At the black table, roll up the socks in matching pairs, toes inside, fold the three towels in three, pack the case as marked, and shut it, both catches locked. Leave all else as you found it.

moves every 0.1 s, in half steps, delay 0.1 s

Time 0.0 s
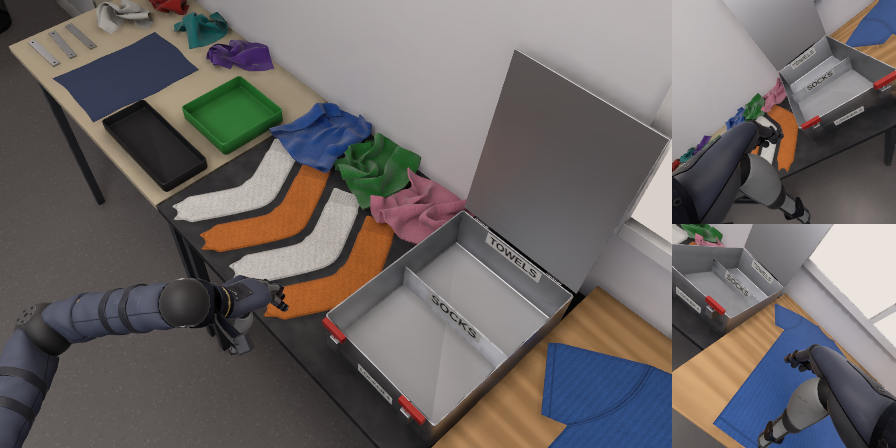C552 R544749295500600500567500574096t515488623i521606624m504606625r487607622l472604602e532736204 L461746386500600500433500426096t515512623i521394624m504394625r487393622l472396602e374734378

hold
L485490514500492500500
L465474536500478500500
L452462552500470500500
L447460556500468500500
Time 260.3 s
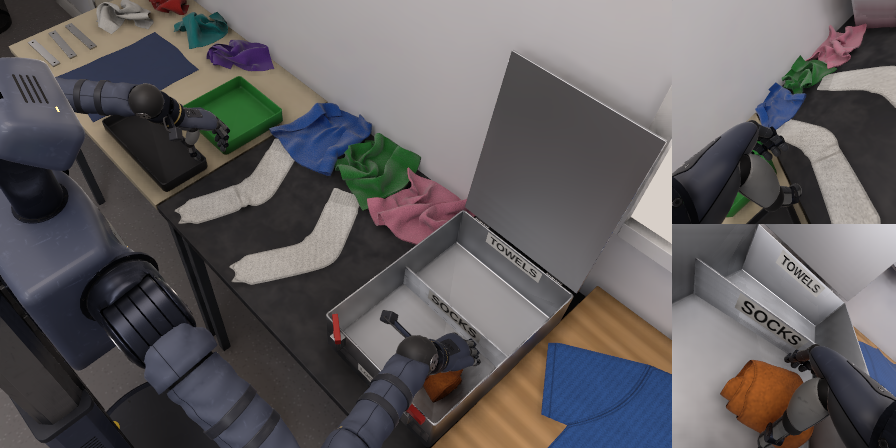C552 R550803394500600500581500559096t515488623i521606624m504606625r488606622l472602603e485737315 L419773520500600500415500448050t515486624i521421625m504421625r488420621l472418609e317723515

R500458500
R498458499
R500456500
R500456500
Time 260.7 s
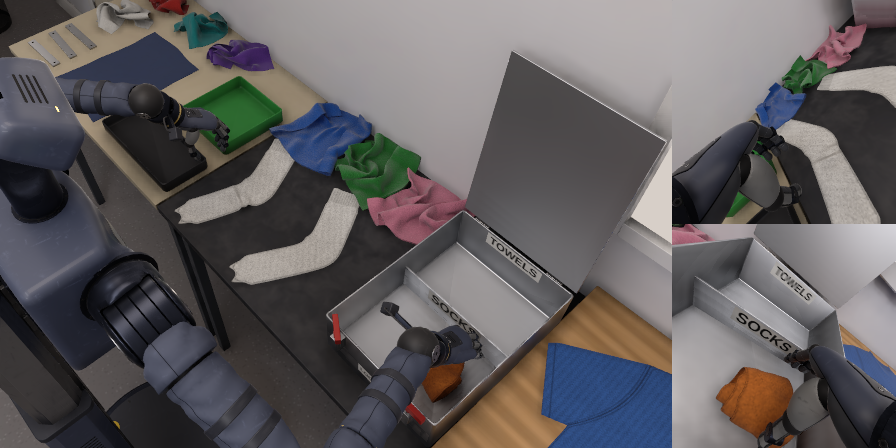C552 R550795394500600500581500559096t515488623i521606624m504606625r488606622l472602603e487733313 L419773520500600500415500448050t515486624i521421625m504421625r488420621l472418609e317723515

R498444503
R497430505
R494422505
R494422505
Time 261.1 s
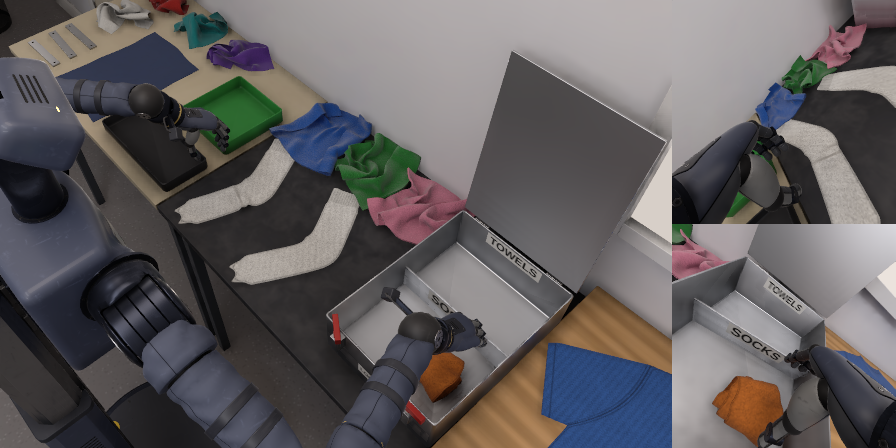C552 R550782394500600500581500559096t515488623i521606624m504606625r488606622l472602603e488727311 L419773520500600500415500448050t515486624i521421625m504421625r488420621l472418609e317723515

R495422507
R495428507
R496454502
hold
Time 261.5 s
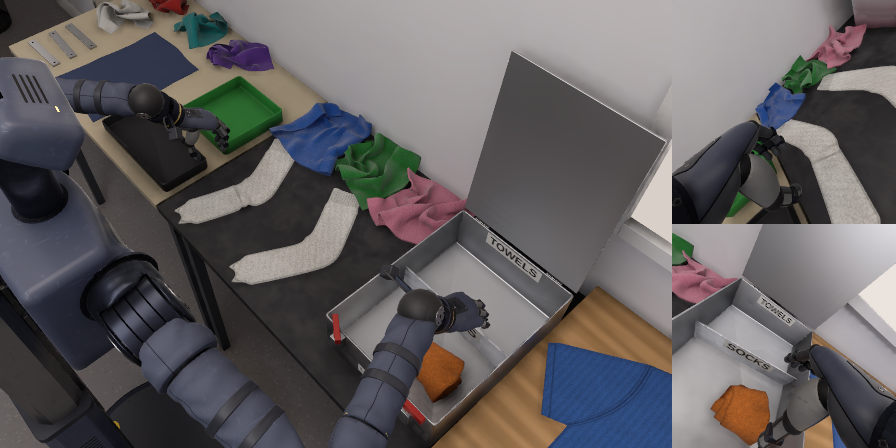C552 R548766396500600500581500559096t515488623i521606624m504606625r488606622l472602603e490720310 L419773520500600500415500448050t515486624i521421625m504421625r488420621l472418609e317723515

R500498500
hold
R496502502t500509502i500496502m500496500r500496500l500496502
R475500519500492500500t500517502i500488502m500488500r500488500l500490505
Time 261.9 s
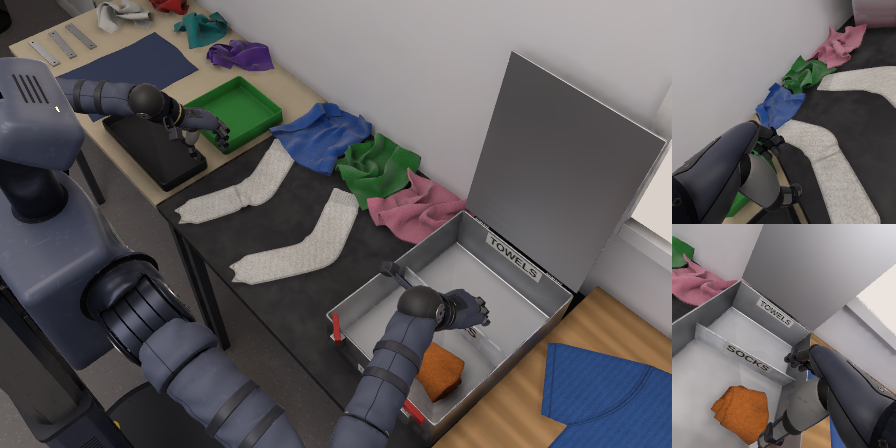C552 R548765396500600500581500559096t515488623i521606624m504606625r488606622l473602603e490719310 L419773520500600500415500448050t515486624i521421625m504421625r488420621l472418609e317723515

R448498537500484500500t500515501i500487501m500488500r500488500l500489505
R435496548500480500500t500510500i500489500m500488500r500489500l500488503
R434496549500478500500t500509499i500491499m500488500r500488500l500489501
R432496548500478500500t500510500i500490500m500488500r500488500l500496500
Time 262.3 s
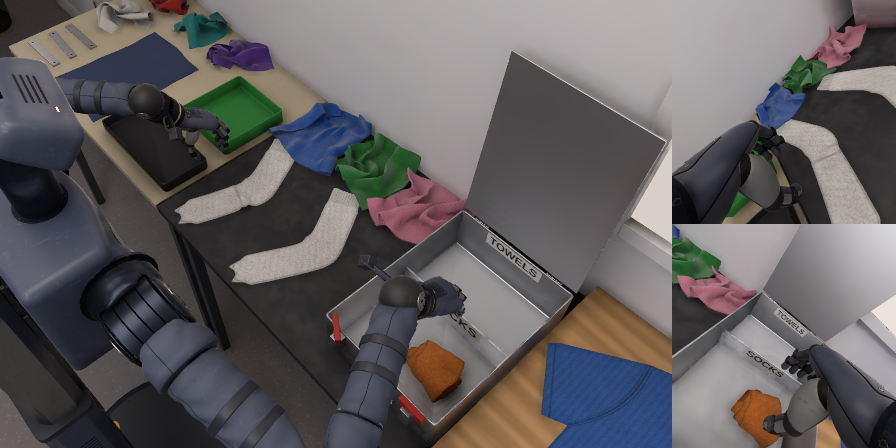C552 R538765403500600500574500567070t515506625i521590626m504591625r488591622l473586610e491721311 L419773520500600500415500448050t515486624i521421625m504421625r488420621l472418609e317723515

R434496546500480500500t500504500i500495500m500495500r500495500l500498500
R435496548500480500500t500504500i500495500m500495500r500495500
R435496548500478500500t500501500i500499500m500499500r500497500
R434496546500478500500t500510499i500495500m500497500
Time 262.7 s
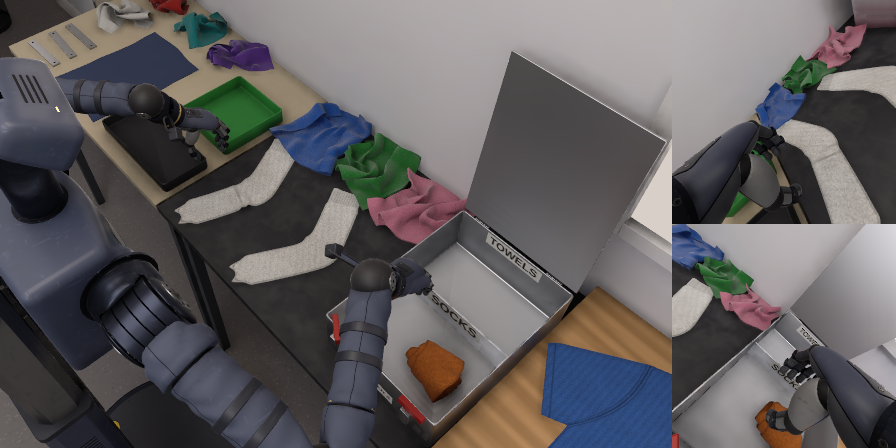C552 R523764413501600500563500578053t515513625i521582625m504581626r488581622l473582609e492727315 L419773520500600500415500448050t515486624i521421625m504421625r488420621l472418609e317723515

R434496546502480501500t500502500i500498500m500499500
R435498548500480503500t501508499i500494499m500496499
R435498548499478502500t500496500i500501500m500499500
R435496548500478500500i500501500
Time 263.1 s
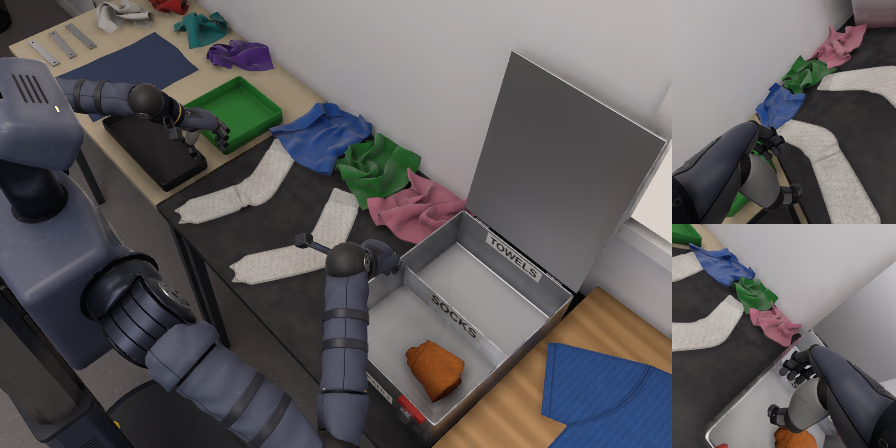C552 R509763423500600500550500587043t515520624i521577625m504578625r488580622l473582610e493733322 L419773520500600500415500448050t515486624i521421625m504421625r488420621l472418609e317723515

R434498546500478500500 L498506499
R433508544500476500500 L494530488500502500500
R431520542500474500500 L488556479500504500500
R431526542502474501500 L487568474500506500500
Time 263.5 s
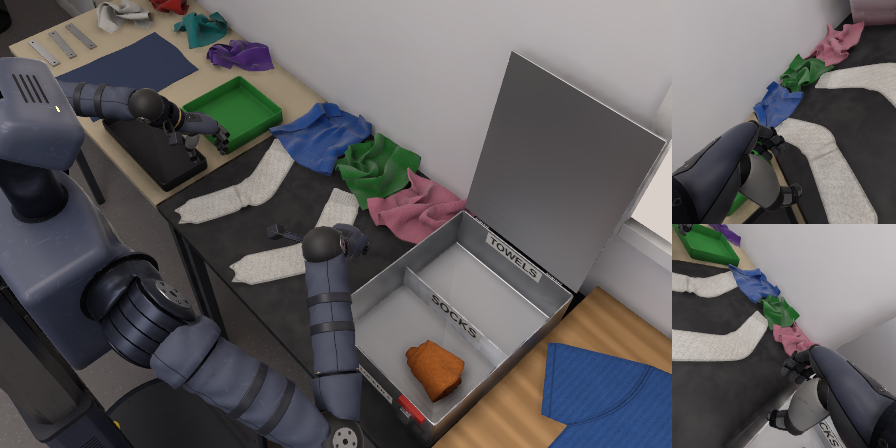C552 R495764433500600500534500594049t515515624i521579625m504579625r488580622l473582610e494740333 L418777518500600500414500448050t515486624i521421625m504421625r488420621l472418609e317723514

R431526542502472501500 L486570475500506500500e490510490
R433526544500472500500 L486570475498506499500
R433526544500474500500 L486570475500506500500
R431528542500474500500 L485572473500506500500
